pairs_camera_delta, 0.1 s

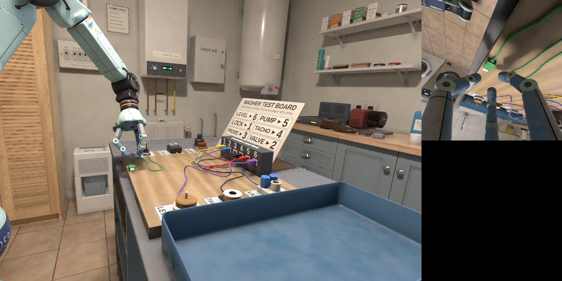R -245 39 769, 23 94 -26, 89 -10 44, 30, tips 0 -30 146, 24 8 149, -12 7 147. Base. Camera 1116, 5 -98 -21

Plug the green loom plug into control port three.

position x=-6 y=+6 z=+2 rotation rx=-0.3 ry=-0.4 rz=+0.4 grip=+1 thumb thumb_x=+0 thumb_y=+0 thumb_z=+0 index index_x=+0 index_y=+0 index_z=+0 middle middle_x=+0 middle_y=+0 middle_z=+0
